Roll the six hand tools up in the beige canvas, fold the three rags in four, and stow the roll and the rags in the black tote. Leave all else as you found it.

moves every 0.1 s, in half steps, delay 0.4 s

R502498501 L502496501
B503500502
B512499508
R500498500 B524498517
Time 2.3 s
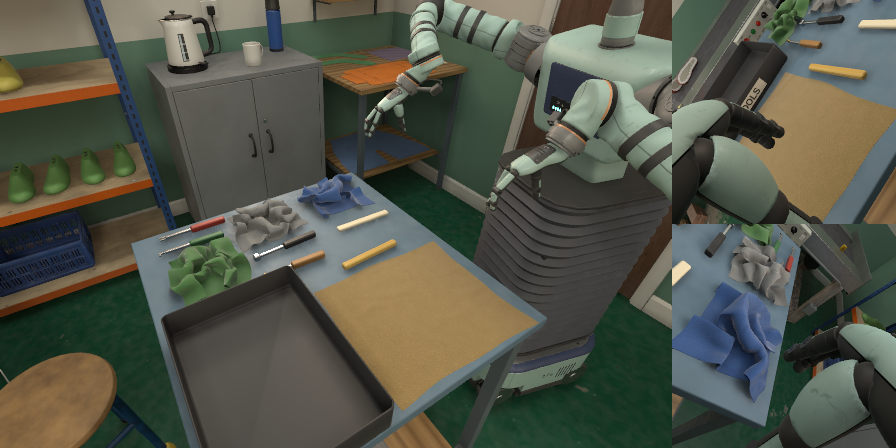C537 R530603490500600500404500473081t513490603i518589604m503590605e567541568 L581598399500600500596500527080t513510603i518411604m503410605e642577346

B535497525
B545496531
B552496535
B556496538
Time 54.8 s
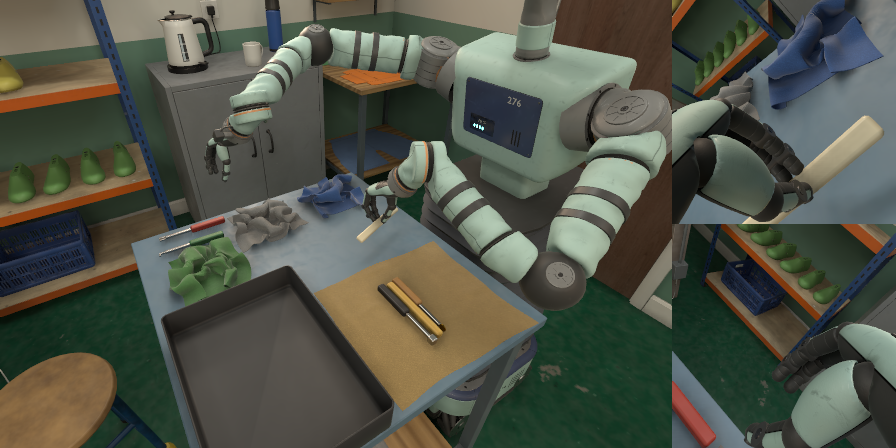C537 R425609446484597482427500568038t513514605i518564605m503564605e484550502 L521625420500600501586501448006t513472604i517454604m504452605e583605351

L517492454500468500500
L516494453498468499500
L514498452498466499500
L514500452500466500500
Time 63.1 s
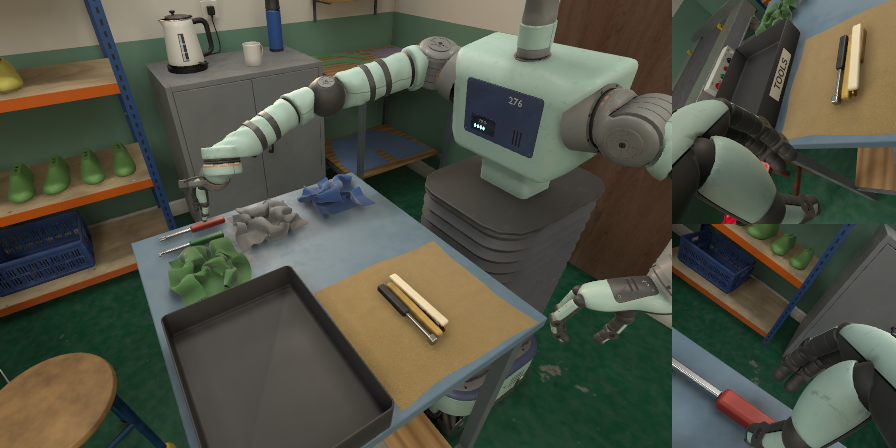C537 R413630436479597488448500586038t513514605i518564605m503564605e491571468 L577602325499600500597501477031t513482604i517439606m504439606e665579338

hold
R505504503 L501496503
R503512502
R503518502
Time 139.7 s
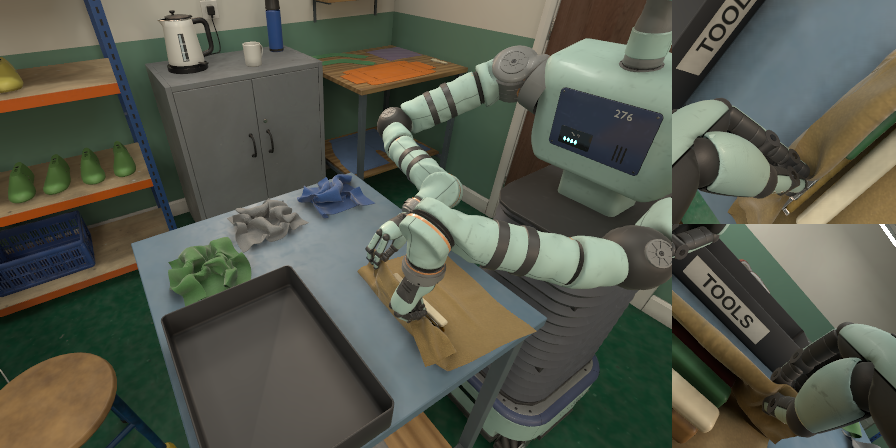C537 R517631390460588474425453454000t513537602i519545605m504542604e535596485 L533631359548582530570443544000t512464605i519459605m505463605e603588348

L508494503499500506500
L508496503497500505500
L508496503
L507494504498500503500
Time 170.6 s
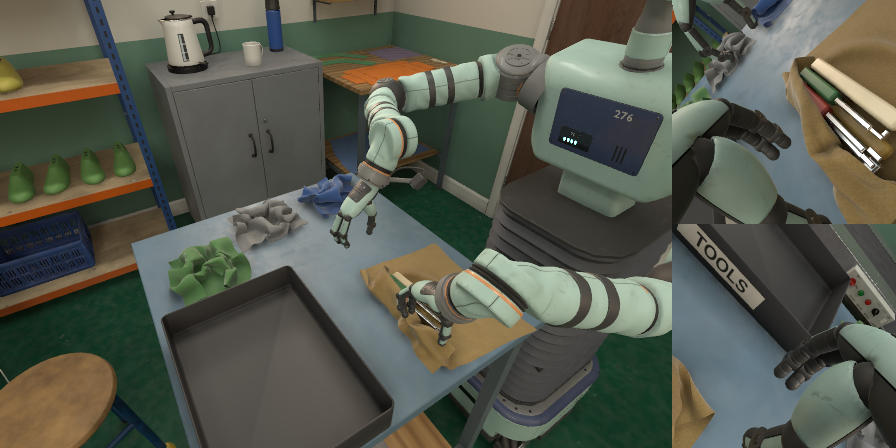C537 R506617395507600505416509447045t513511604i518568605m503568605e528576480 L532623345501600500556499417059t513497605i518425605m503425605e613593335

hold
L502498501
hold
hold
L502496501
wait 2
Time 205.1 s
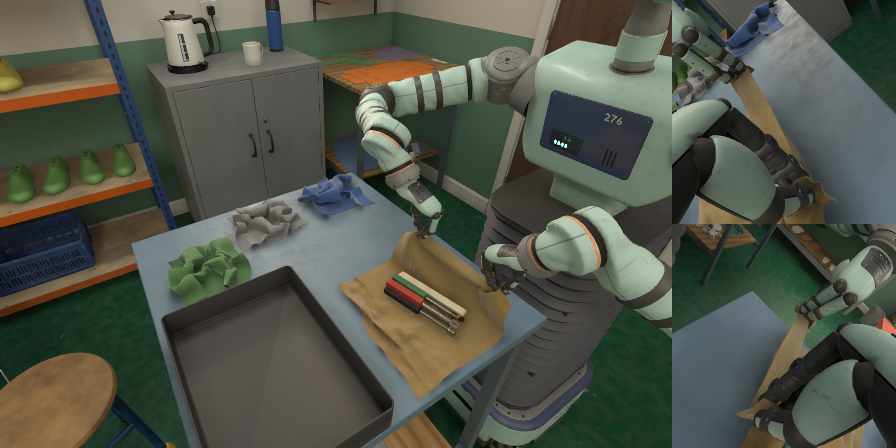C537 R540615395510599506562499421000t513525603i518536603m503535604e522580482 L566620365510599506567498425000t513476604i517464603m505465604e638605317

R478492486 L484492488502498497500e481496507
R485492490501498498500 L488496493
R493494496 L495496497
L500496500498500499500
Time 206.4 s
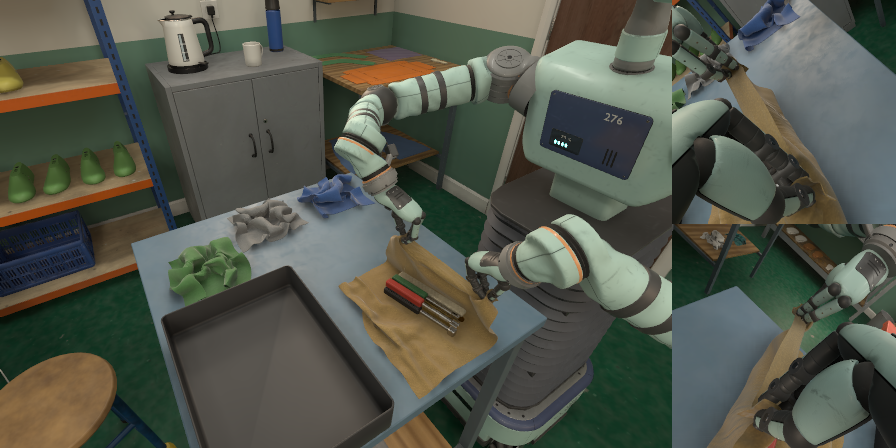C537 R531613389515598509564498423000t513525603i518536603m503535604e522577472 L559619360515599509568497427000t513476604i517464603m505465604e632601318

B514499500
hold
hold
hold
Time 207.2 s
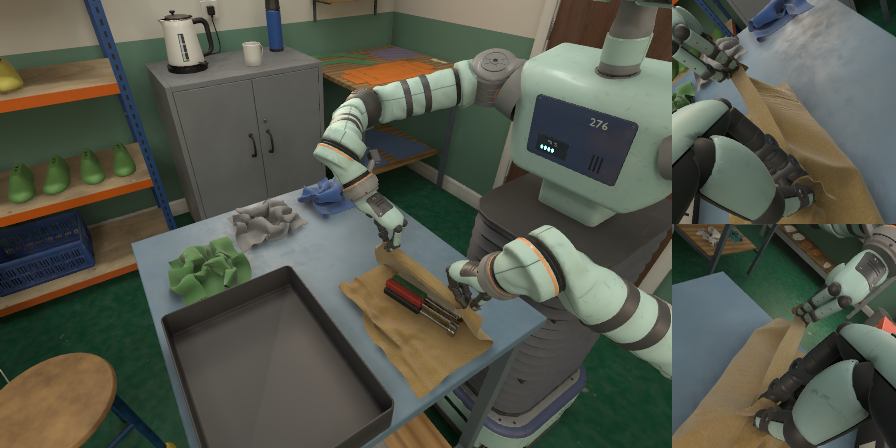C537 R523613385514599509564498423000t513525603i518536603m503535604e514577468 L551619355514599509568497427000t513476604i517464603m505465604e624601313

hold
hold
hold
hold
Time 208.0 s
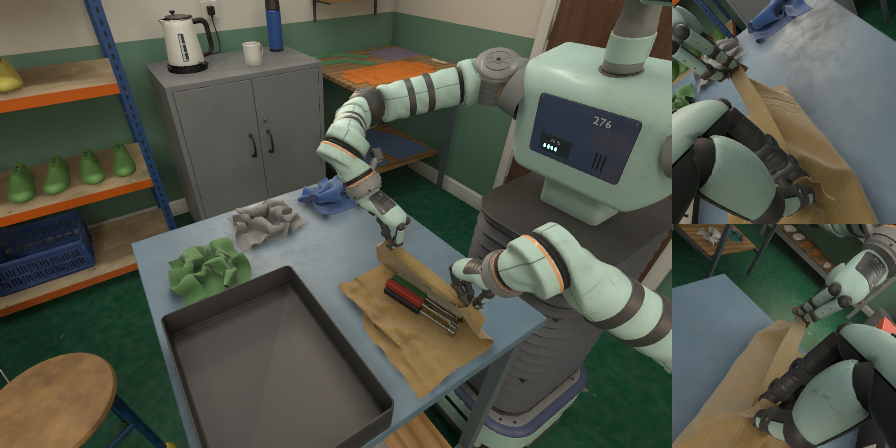C537 R523613385514599509564498423000t513525603i518536603m503535604e514577467 L551619355514599509568497427000t513476604i517464603m505465604e624601313

hold
hold
hold
hold
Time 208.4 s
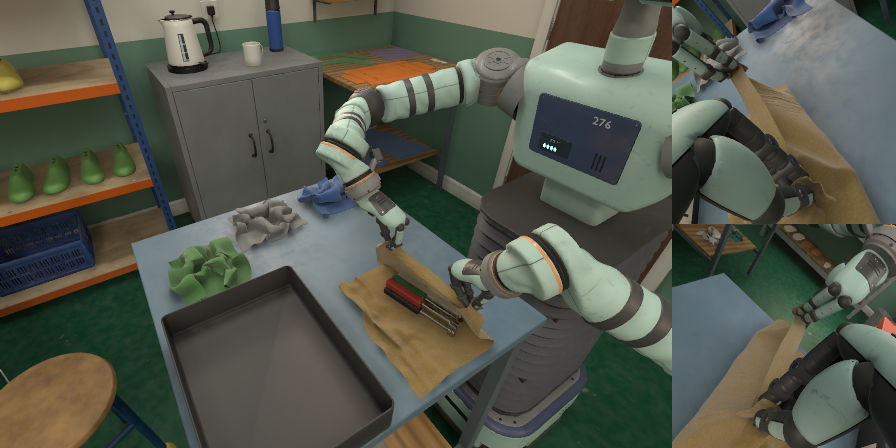C537 R523613384515598509564498423000t513525603i518536603m503535604e514577467 L551619355515599509568497427000t513476604i517464603m505465604e624601313

hold
hold
hold
hold
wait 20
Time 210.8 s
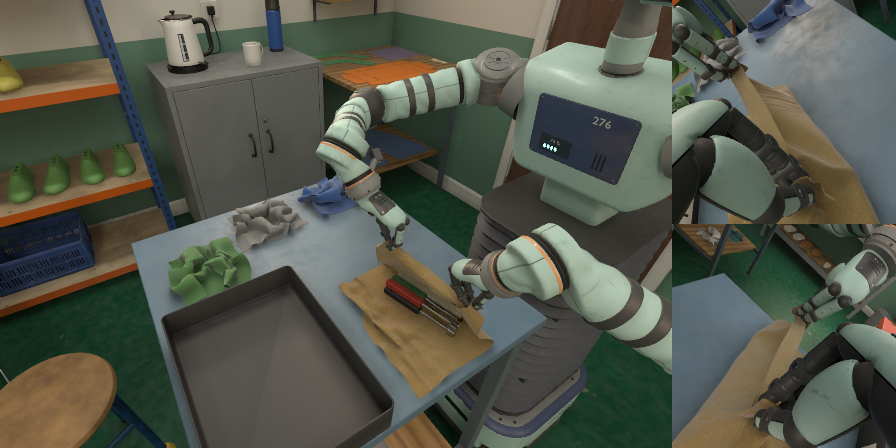C537 R523613384515598509564498423000t513525603i518536603m503535604e514578467 L551619355515599509568497427000t513476604i517464603m505465604e624601313

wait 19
R497504498505504496500 L497502498504500493500
R493512493508506491500 L494508494508498486500
R486518489510510488500 L490512489510498480500
R482524487514512485500 L489514488512498477500
R482524487514512485500 L488518490514498478500
R484526488514512485500 L489518488514498478500
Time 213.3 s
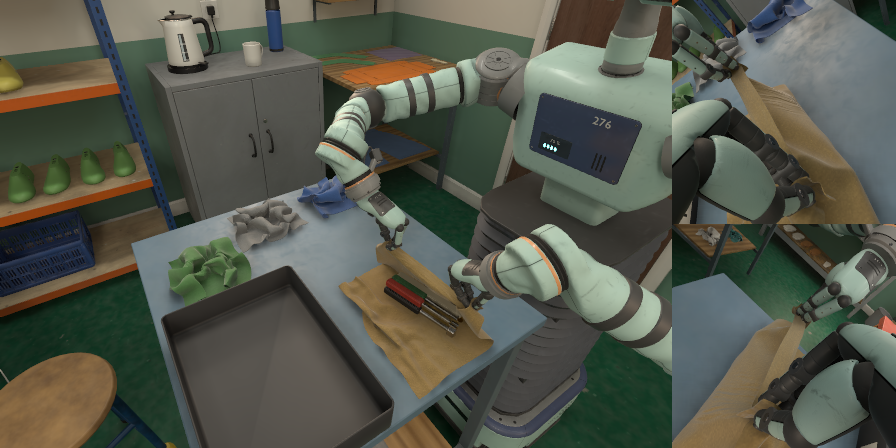C537 R523613384516598511563498423000t513525603i518536603m503535604e514578467 L551619355517598510568496427000t513476604i517464603m505465604e623601314

R486526489514512485500 L490518489512498477500
R488526490515510488500 L491518492511498479500
R488528493514510490500 L493520493510498480500
R490528494513510491500 L493520493510498480500
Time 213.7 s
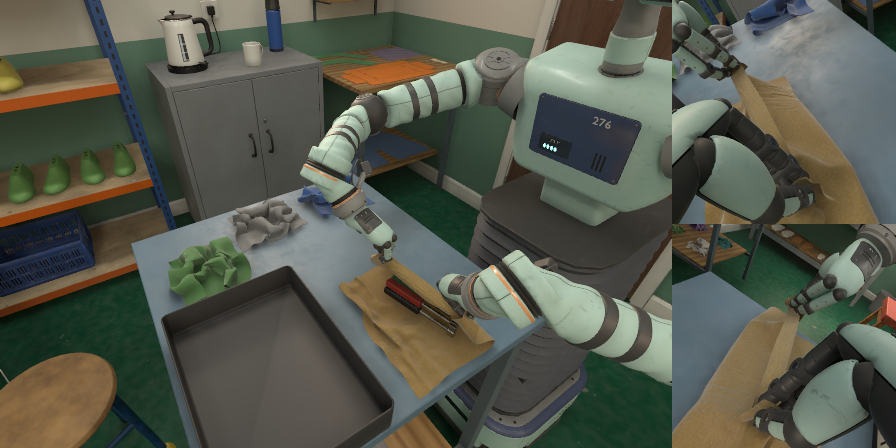C537 R519619381528594518557499418000t513525603i518536603m503535604e515579460 L548623353532593520568492427000t513476604i517464603m505465604e619599315

R493530496513510491500e520522461 L494522494509498482500
R496530495511510493500e524526458 L496522495508498484500
R496530495511508493500e526522455 L498522496510498485500
R493528496510508492500e528512447 L497520498510500485500
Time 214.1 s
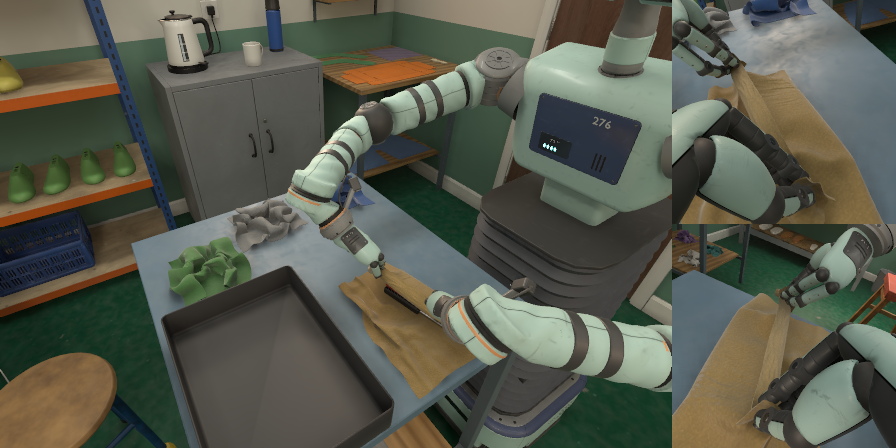C537 R516625379540588526550503413000t513525603i518536603m503535604e518581452 L546628351547583529567488427000t513476604i517464603m505465604e613597317

R495526497509506494500e530506448 L498518499507500485500
R500516500507504497500e525498457 L499512497504500490500
R503506502e514496474 L501506498502500497500
Re507496485
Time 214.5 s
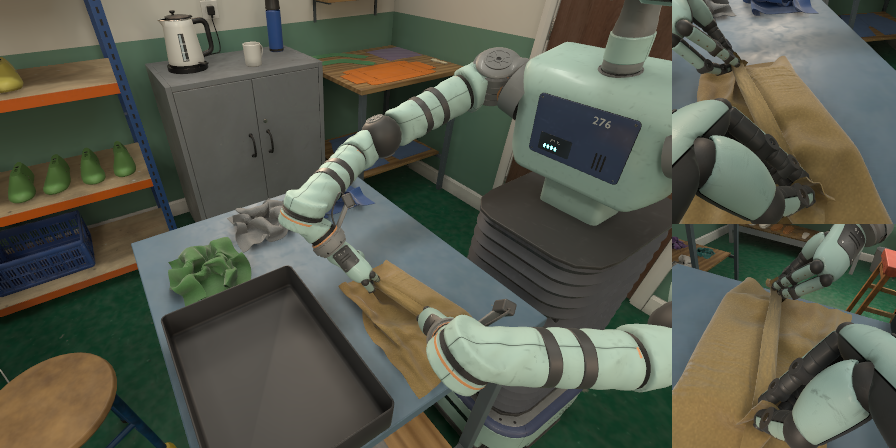C537 R515632377548582531544508410000t513525603i518536603m503535604e522586444 L545633349557574536566484427000t513476604i517464603m505465604e607596321

hold
L503496502498500499500
hold
hold
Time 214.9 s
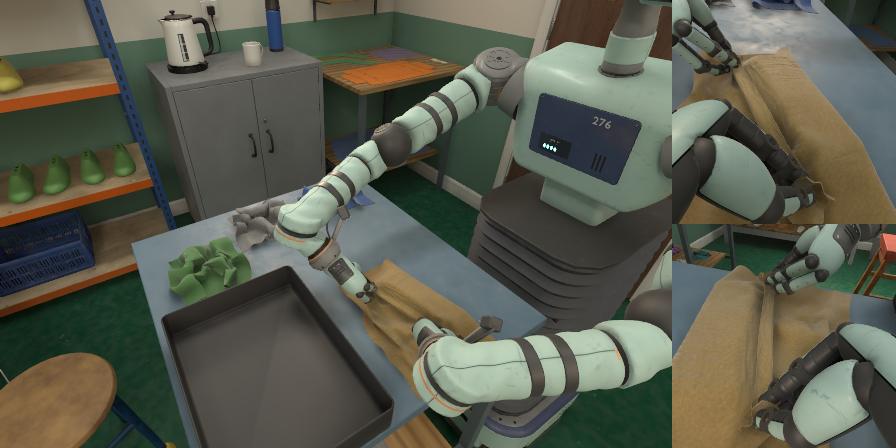C537 R514637377552579533541510409000t513525603i518536603m503535604e527587436 L545636349563567539565482426000t513476604i517464603m505465604e603595325

hold
hold
R506496506 L503496502
hold
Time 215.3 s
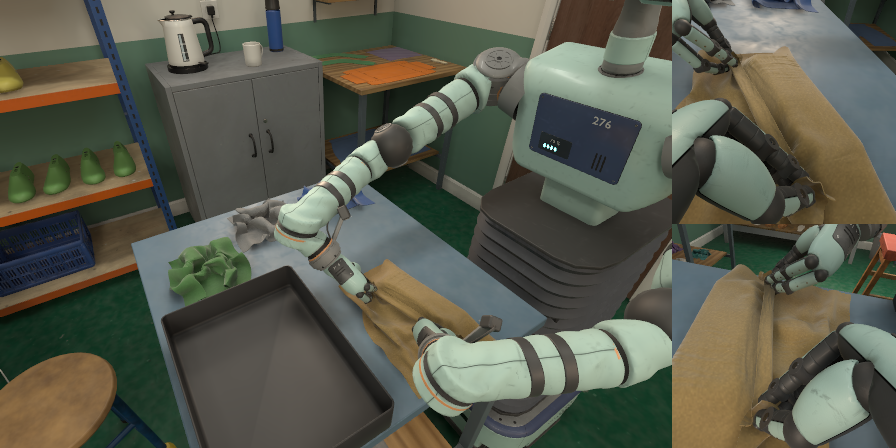C537 R514637377552579533541511409000t513525603i518536603m503535604e527587436 L545636349563567539565482426000t513476604i517464603m505465604e603595325

hold
L503496502
hold
hold
hold
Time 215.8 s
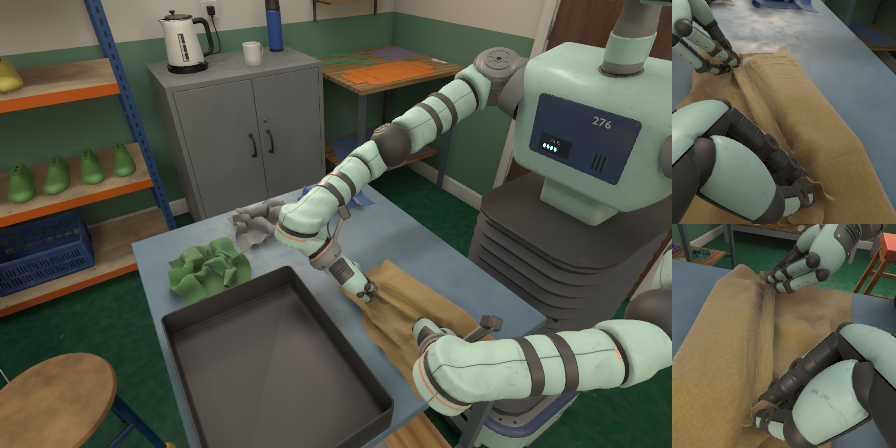C537 R514637377552579533541511409000t513525603i518536603m503535604e526587437 L545636349563567539565482426000t513476604i517464603m505465604e603596325

Rm501497498 Li499510494
Rt501510497i499500499m500505500 Lt501490497i500501499m498496500
Rt500495500i501519503m499521503 Lt500504500i501479504m498481502
Rt500485501i501532502m499529503 Lt500515501i501471503m499468502
Rt500482501i500526501m500524501 Lt499518501i500472501m499475501
Rt500488501i499517499m501515499 Li500483499m500485499
Rm501509499 Lt500505500m500493499
hold
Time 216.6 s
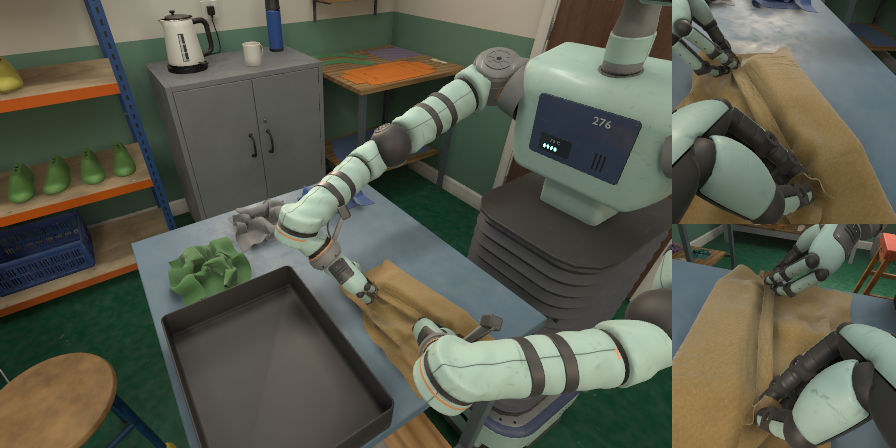C537 R514637377552579533541511409002t513527603i517541604m503542604e526587437 L545636349563567539565482426002t513474603i518459605m504459605e603596325

hold
hold
hold
hold
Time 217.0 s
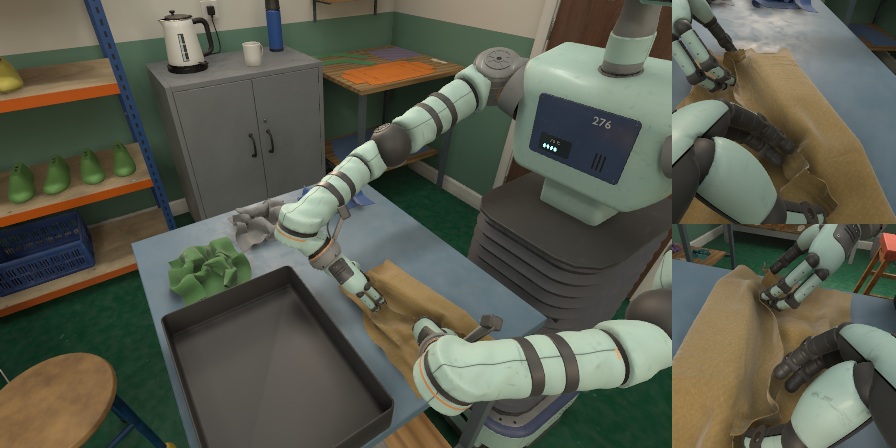C537 R514637377552579533541511409047t513509604i517569605m503568605e526587437 L545636349563567539565482426047t513491604i518431606m504432605e603596325

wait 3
R502490504498500503500 L498492499499502506500
R499484502493498507500 L493484496496504514500
R493480500488496511500 L489478495493506522500
R488478500486494515500 L486476492490508527500
R487478501485494517500 L484478488489508529500
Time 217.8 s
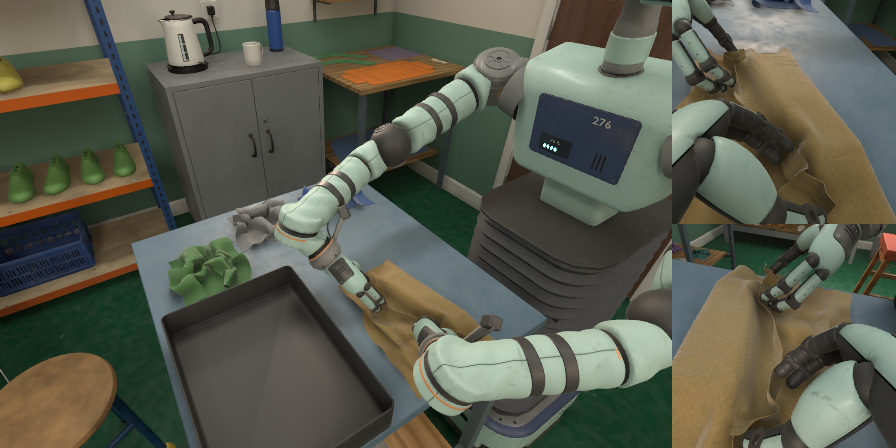C537 R514637377551579533541510409048t513509605i517569605m503570605e526587437 L545636349563567539565482426048t513491604i518430606m504431605e603596325

R489482503484494518500 L481480488488508530500
R492488505485494521500 L479486489488508530500
R493492507485494521500 L478492486488508530500
R493496507485494521500 L480498487486508529500
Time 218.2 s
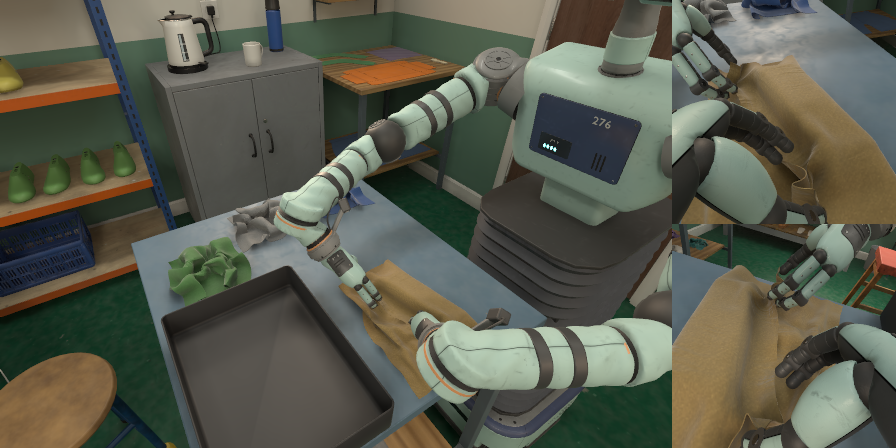C537 R511633376542587527543506410048t513509605i517569605m503570605e524587442 L541633347552580531563489424048t513491604i518430606m504431605e604595323

R495500508485494521500 L480502487485508528500
R496502510485494521500 L478502486486506529500
R495500508483494520500 L479502485486506529500
R495502508486494519500 L481504486485508528500
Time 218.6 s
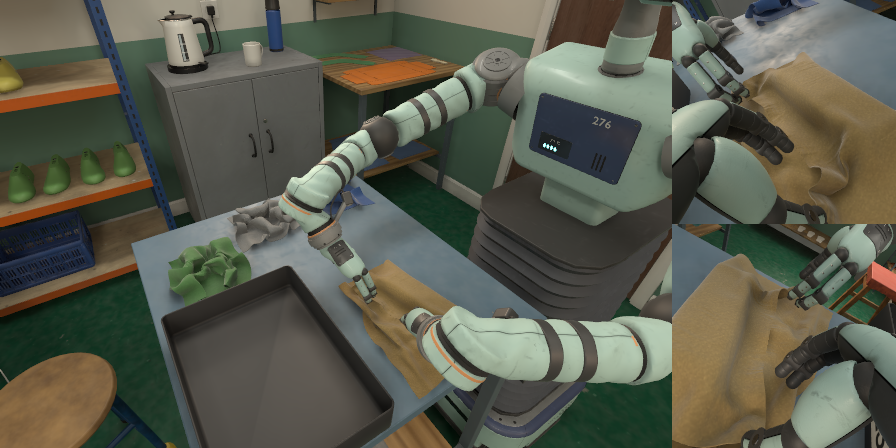C537 R508632377527595518547503412048t513509605i517569605m503570605e521588449 L535631343534592521560496420048t513491604i518430606m504431605e605594322

R496502507487496518500e498508525 L481504488486508526500
R497500505489496514500 L485500490489506521500
R500500504493496512500 L492500495492504516500
L497498498
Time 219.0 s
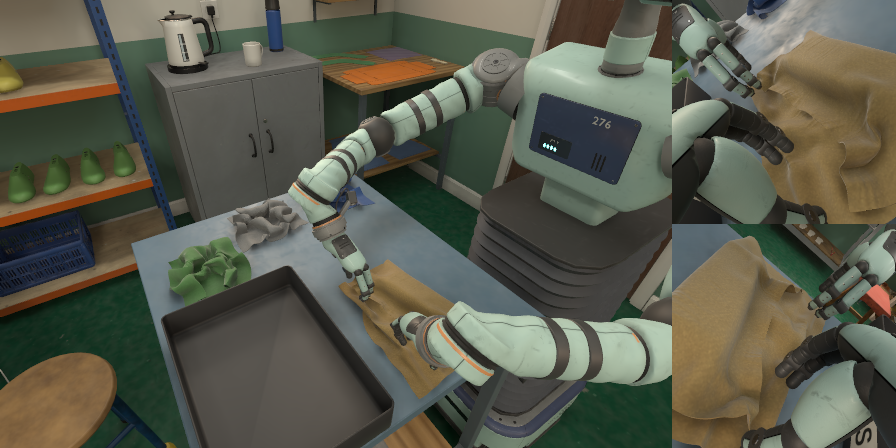C537 R506633378511599507551500414048t513509605i517569605m503570605e520591458 L530633339514599509556500417048t513491604i518430606m504431605e606597322

R502496501
hold
hold
hold
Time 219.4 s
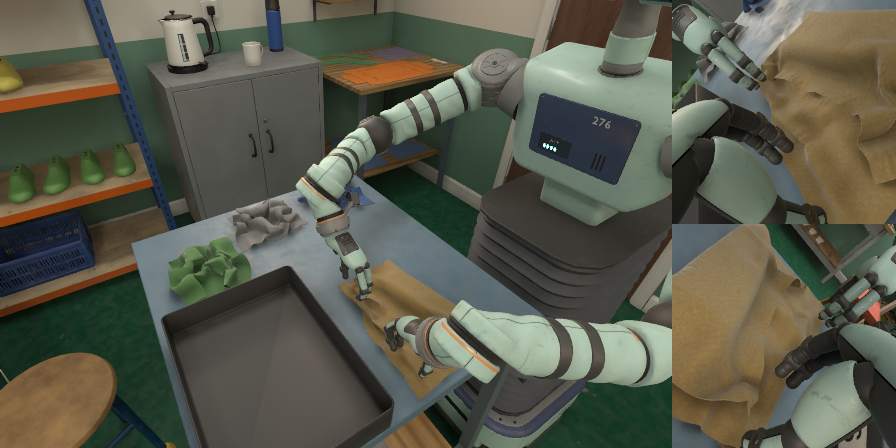C537 R504634378500600500553500415048t513509605i517569605m503570605e520593463 L526634337499600501553501415048t513491604i518430606m504431605e608599323

hold
R502498501
R500498500
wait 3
R501506498 L504504498
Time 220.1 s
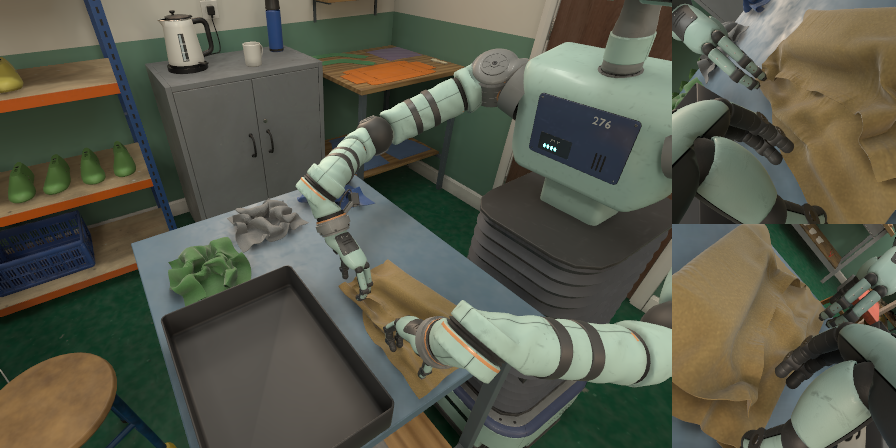C537 R504634378500600500553500415048t513509605i517569605m503570605e520593463 L526634337499600501553501415048t513491604i518430606m504431605e608599323

R499514494 L504512493
R498516492 L503516492
R500514493 L503516492
R499510497 L503512495
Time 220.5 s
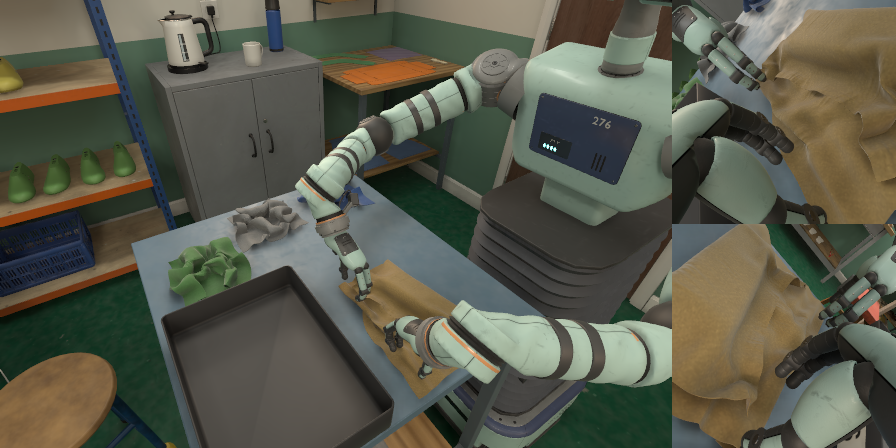C537 R504635378500600500553500415048t513509605i517569605m503570605e520593462 L526634337499600501553501415048t513491604i518430606m504431605e608599323

R502508501 L503508499
R503506502 L503508502
R502504501 L503506502
R502504501 L502502501
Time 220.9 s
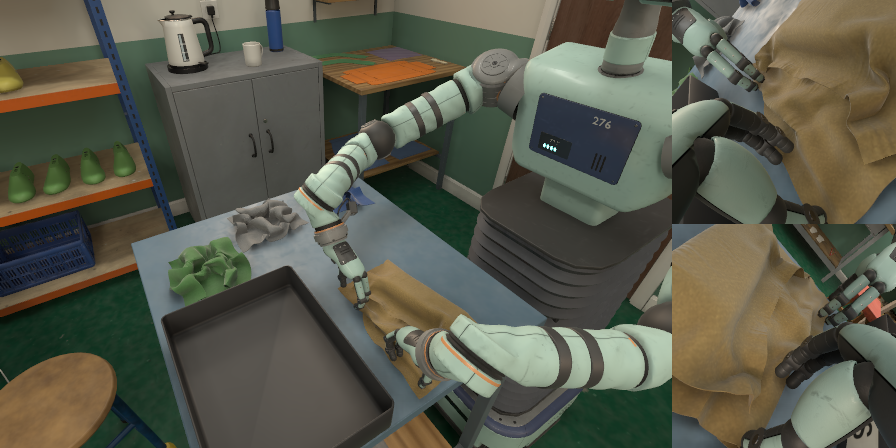C537 R503638376500600500553500415048t513509605i517569605m503570605e521594460 L526638335499600501553502415048t513491604i518430606m504431605e608600323

Ri501500501
hold
hold
R503504499t500502500i501499500m500499500 L500502504t500498500m500501500
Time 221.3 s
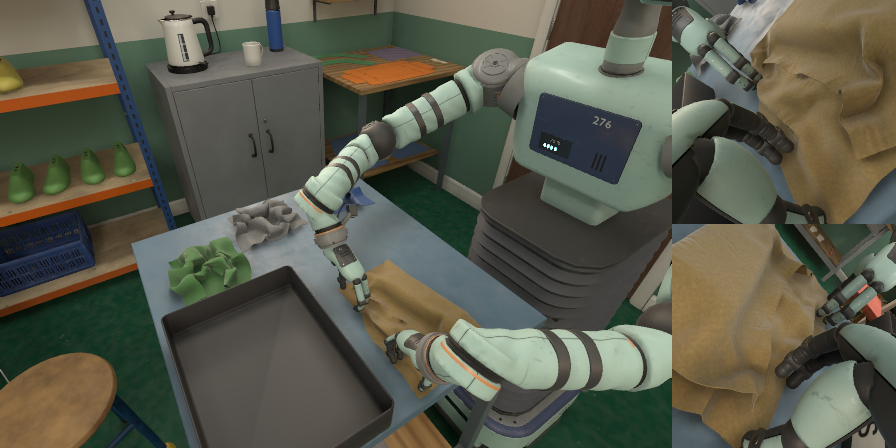C537 R503639376500600500553500415048t512509604i517569605m503570605e521595460 L526640335499600501553501415048t512491604i518430606m504431605e608601324

R504504498500500500500t500505500i500495500m500495500 L499502506t500494500i500504500m500505500
R505504496 L499502506t500494500
R505504496t500505500i500495500m500495500 L499502506502500501500i500505500m500505500
R505504496t500505500i500494500m500495500 L497502508t500495500i500506500m500505500
R505504496i500495500m500495500 L497502508i500506500m500505500
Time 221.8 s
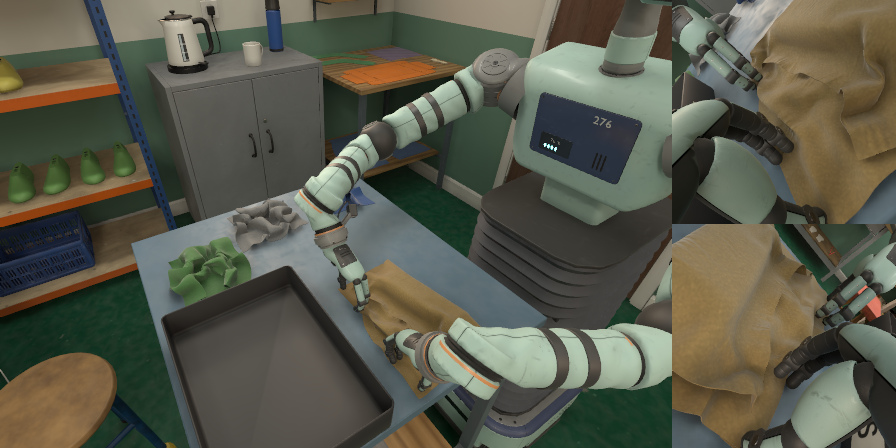C537 R503639376500600499553499415048t513509604i518568605m503569605e521595459 L526640335499600501553501415048t512492604i518430606m504431605e608601324

R505504496t500505500i500495500m500495500 L497502508i500506500m500505500
R504504498i500494500m500495500 L499502506t501495500i500507500m500505500
R504504498t501505500i500495500m500495500 L499502506t501495500i500507500m500505500
R505504496t501505500i500494500m500495500 L497502505t501495500i500507500m500505500
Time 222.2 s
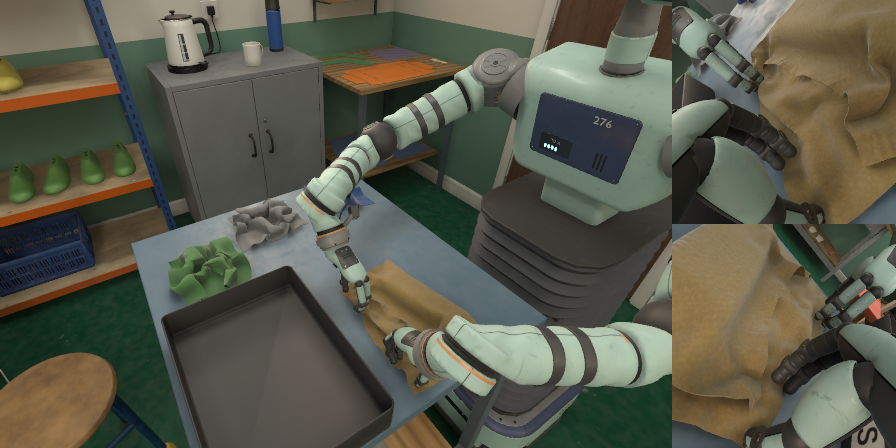C537 R504639375500600499553499415038t512512604i517562605m503562605e521595458 L525640336499600501553501415038t512489604i518437606m504438605e607601325

R505506496t501505500i500494500m500495500 L496502507t501494500i500507500m500505500
R505506496t500505500i500494500m500495500 L497502508i500507499m500505500
R504506498t500506500i500494500m500495500 L499502506t500494500i500507499m500505500
R504506498t500506500i501494500m500495500 L499502506t500494500i500507500m500505500
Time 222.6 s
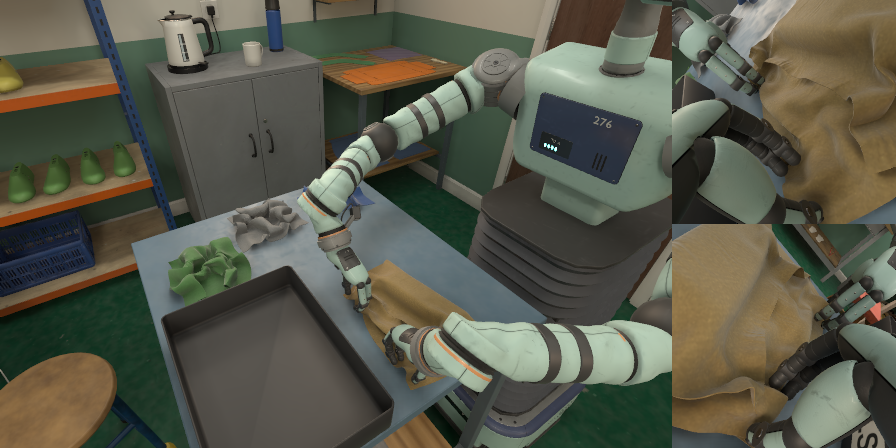C537 R505639374500600499553499415029t512515605i517556605m503556605e522595458 L524640337499600501553501415029t512487604i518445606m504444605e606601325

R505506496t500507500i501494500m500495500 L496502507t500493500m500505500
Rt501507500i500494500m500495500 L496502507t500493500i500506499m500506500
R503504499t501507500i500494500m500494500 Lt500492500i500506498m500506500
Rt501507500i500494499m500494500 L501500503t500492500m500506500
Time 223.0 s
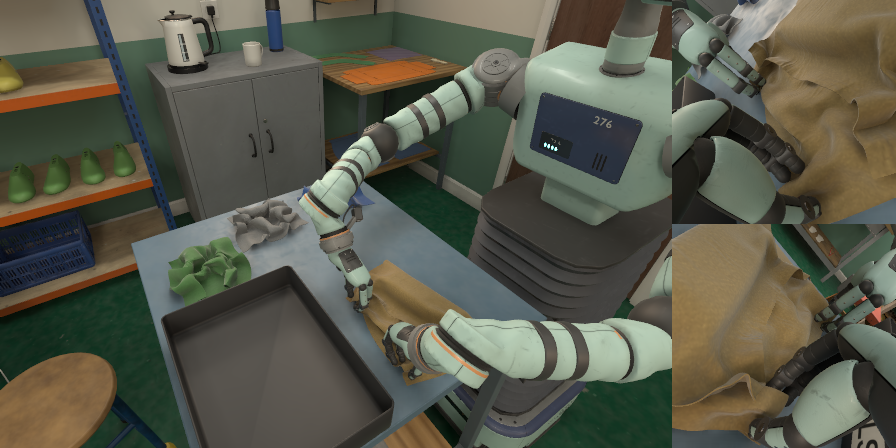C537 R506639372500600499553499415017t512520605i517548606m503549605e522595457 L524639339499600501553501415017t512483605i518454606m504451606e606601326

Rt500507499i500495498m500494499 Lt501492499m500506499
R500502500t500505499i500498499m500497499 Lt501492500
Rt501512497i499495498m500497498 Lt500493500
Rt502519494i498491496m501495497 Lt500497499i499498500m500501499
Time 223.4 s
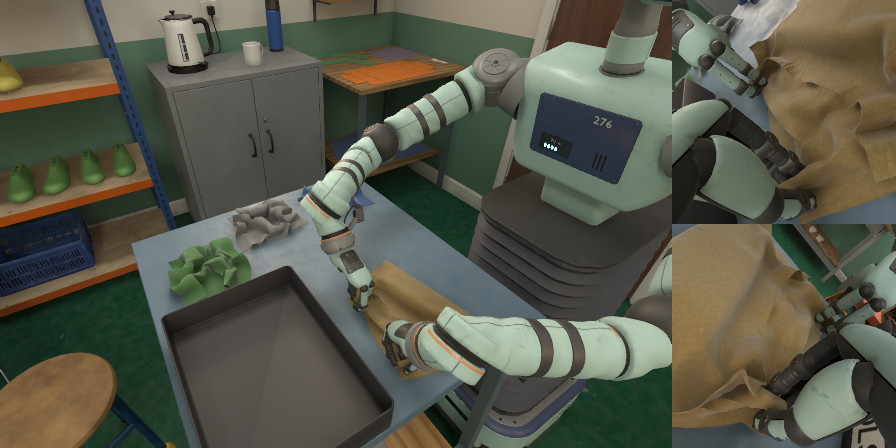C537 R506639372500600500553500415006t512525605i518542606m503543606e522595456 L523639339499600501553501415005t512477605i518461605m504457606e605600326

Rt503524491i498487494m501493497 Lt501489496i499504498m500505498
Lt502482493i498510496m501508496
R501502503 Lt503477491i498513494m501509496
Rt503524491 Li499513494
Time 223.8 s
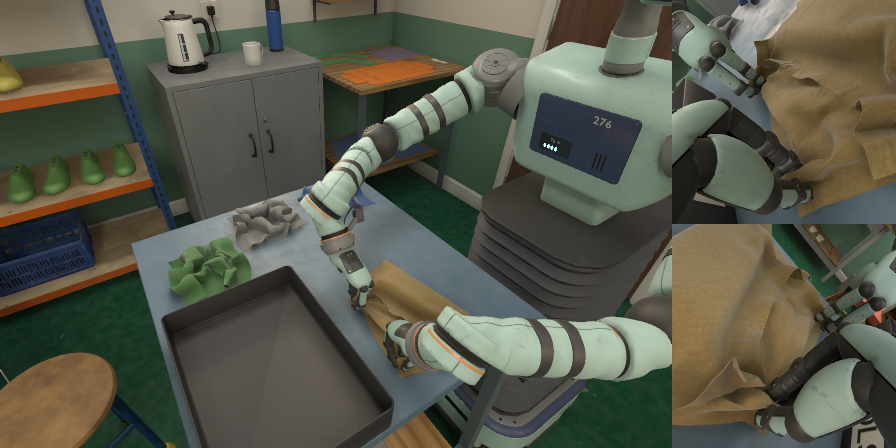C537 R506639372500600500553500415000t512527605i517539605m503540605e522595456 L523639339499600501553502415000t512472606i518460605m504460606e605601326

hold
hold
R502498504498498503500m501493496 L502490504498498503500
R507492504497496505500i498486493 L506480506495496504500
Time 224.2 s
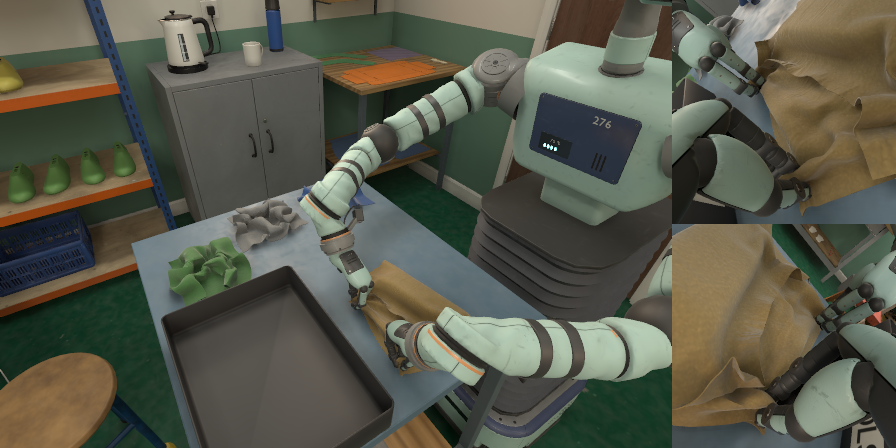C537 R506639372500600500553500415000t512528605i518540605m504539605e522595456 L523639339499600501553502415000t512470605i517461605m504461606e605601326

R508486505495496508500 L509472508494496506500
R508480505494496510500t503524491 L511470509492494509500
R510480506494494510500 L511468512491494511500
R510482506493494512500 L511468512491494511500
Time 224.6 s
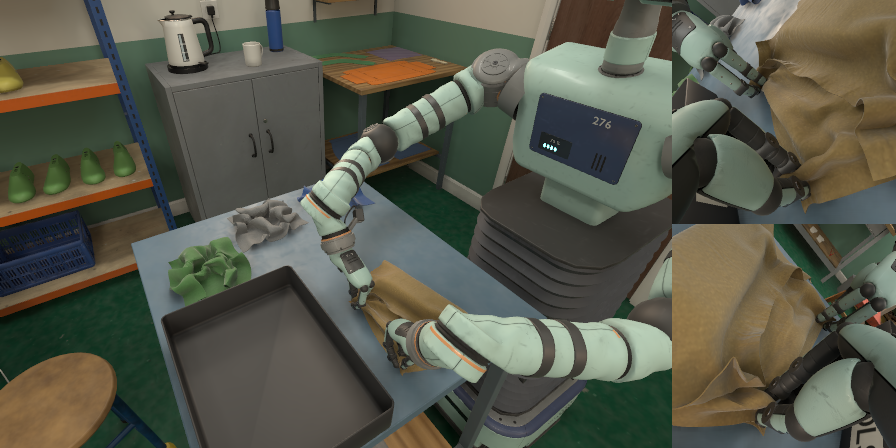C537 R506639372499600499554500416000t512528605i518540605m502538605e522595457 L523638340498600500554501416000t512469605i518461605m503462605e606601326

R510482506490494512500 L511472512492494514500
R509482508489494514500 L513472513490494515500e519514496
R510484511488494516500 L517474515489496514500e520516498
R511484512488494516500 L517474515488496516500
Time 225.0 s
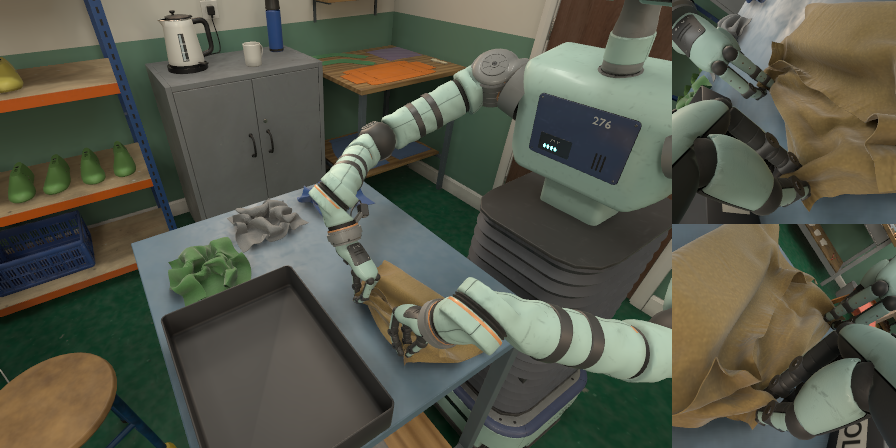C537 R508635372491599494557500418000t513529605i518541605m502538605e521595460 L525632341491599493557500418000t512469605i518460605m503462605e611602322

R512484510488494516500 L517474515488494516500
R512484510488496516500 L518474516488494516500
R513488513488496516500 L518478516488496516500
R513488513488494516500 L518480516488496516500
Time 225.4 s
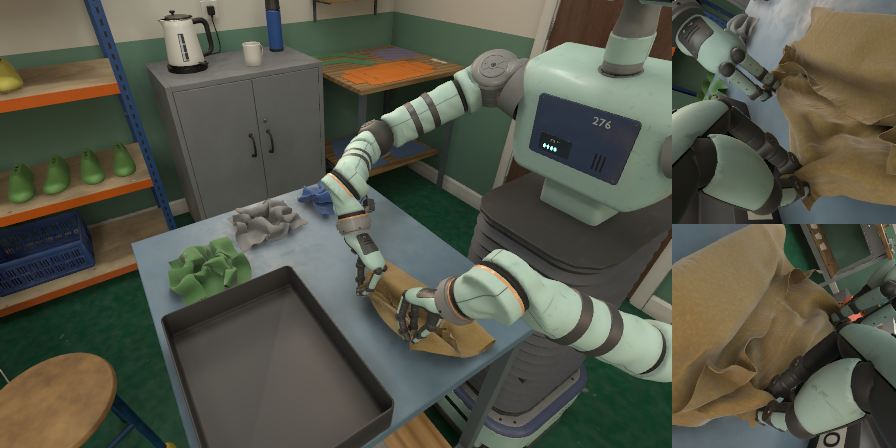C537 R509632374480597485561500421000t513530605i518541605m502538605e521597466 L527627344480597485560500420000t512469605i518460605m503463605e616605321

R511488512486494515500 L519482519486496515500
R513490513486496515500 L521482520486496515500
R515492514488496516500 L522484521489496514500
R515492514489496514500 L524486522489496514500
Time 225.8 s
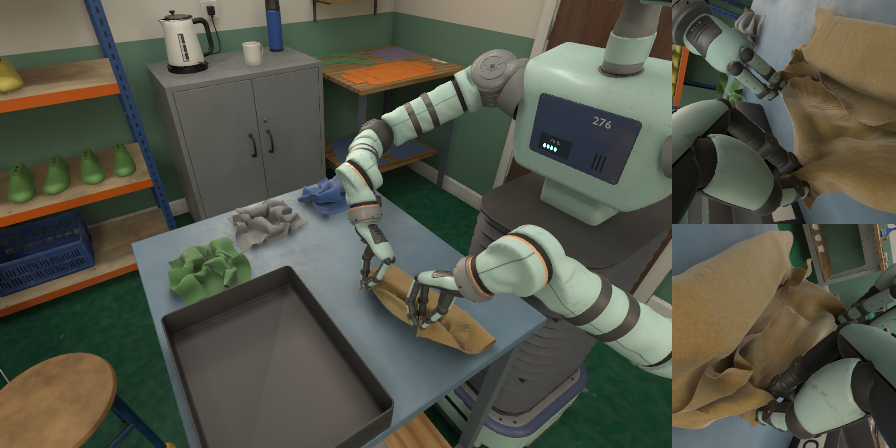C537 R512629376468591473564500423000t513530605i518541605m502538605e522600475 L531621348468591473564500423000t512469605i518460605m503463605e622608320

R515492514487496513500 L524488522487496513500
R515494514487496513500 L522488521487496513500
R515494514487496513500 L522488521487496513500
R515494514489496514500 L522490521487496513500
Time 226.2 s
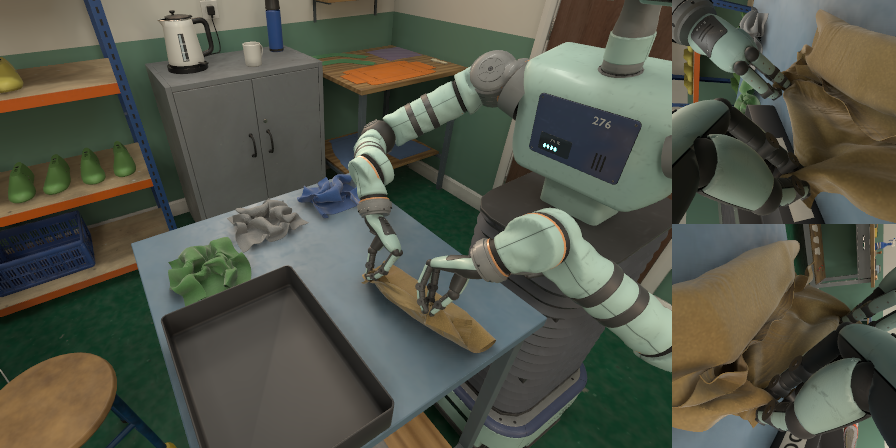C537 R514627378460584464566500425000t513530605i518541605m502538605e524602480 L534618351460584465566500425000t512469605i518460605m503463605e625610320

R514494511490498512500 L522492518490496512500
R511494509492498509500 L517492515492498509500
R506496506495498504500 L509494508
L503496502499500502500
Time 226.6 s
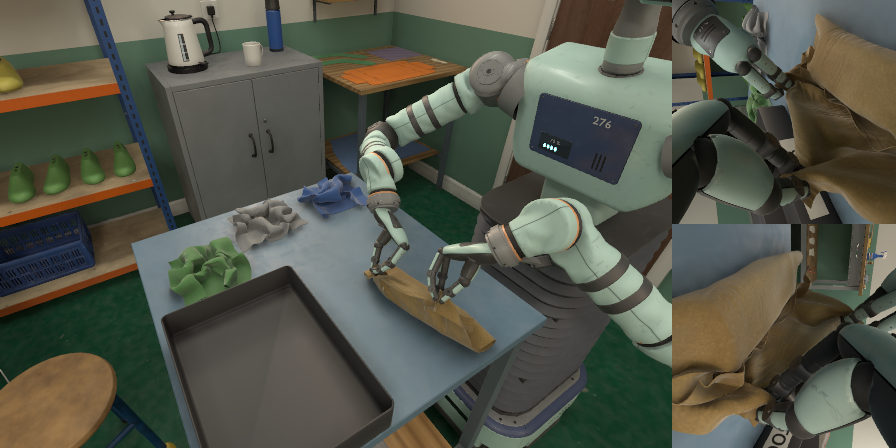C537 R517626381452575454569500427000t513530605i518541605m502538605e528606487 L539616356452575454569499427000t512469605i518460605m503463605e628615322

hold
hold
hold
hold
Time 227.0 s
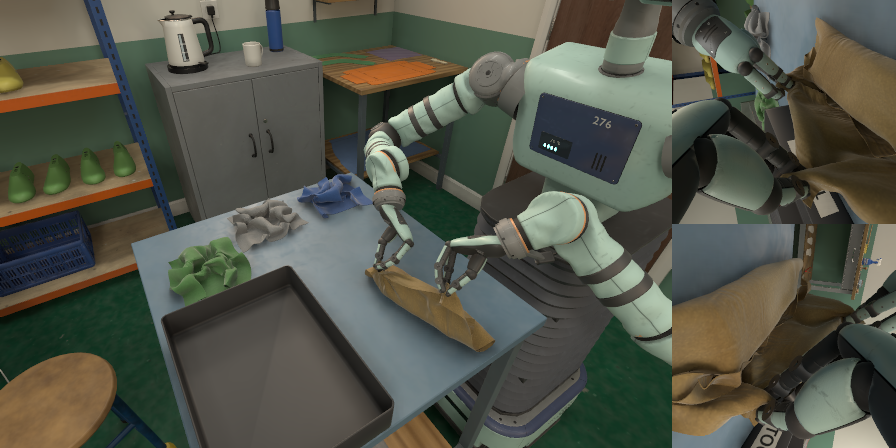C537 R518625382449571451570500428000t513530605i518541605m502538605e530608490 L541615358449571451569500428000t512469605i518460605m503463605e629616323

R503490502 L505490503e496504507
R507486504 L507484507e494504506
R507484507 L509482508
R507482507 L511482509
R508482505 L511482509
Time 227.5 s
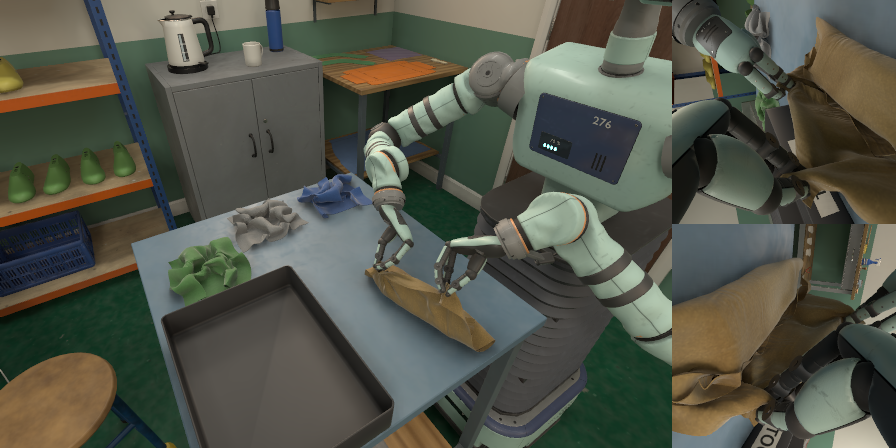C537 R518625382450571451570500428000t513530605i518541605m502538605e530608490 L541615358449571451569500428000t512469605i518460605m503463605e630616323

R508482505 L509482508
R507482507 L509482508
R507482507 L509482508
R507482507 L509482508
